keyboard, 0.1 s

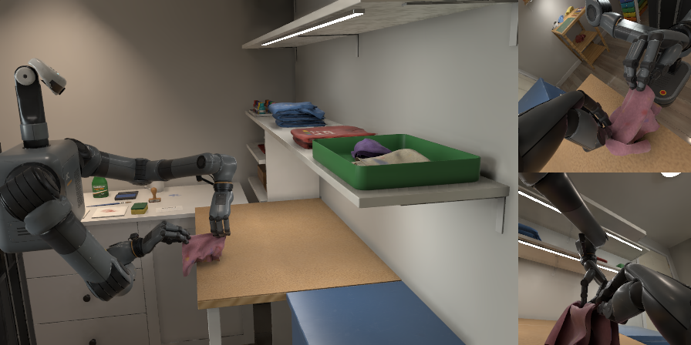R -263 533 1465, 93 28 24, 35 -87 -34, 0, tips 15 39 123, 24 50 125, 6 52 127, -13 48 121. L -152 530 1485, 3 96 29, 11 -29 95, 0, tips 19 -44 121, 25 -58 123, 6 -52 125, -13 -50 121. Base. Camera 1463, -1 22 98, 100 4 0

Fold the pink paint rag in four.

R> d1 f2 s3 i1 L> f2 s3 i1
